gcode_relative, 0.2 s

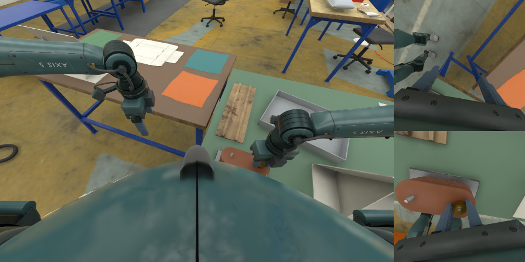R 300 -216 945, 0 0 -100, 5 -100 0, 29. L 414 166 1034, 0 0 -100, 100 4 0, 86. Base. Head 0 55. Camera 101 0 1419, 57 0 -82, 0 -100 0

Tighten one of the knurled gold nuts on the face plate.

T1 G91 G1 X0.0 Y0.0 Z0.0 A0.0 B0.0 C-1.0 S0.0
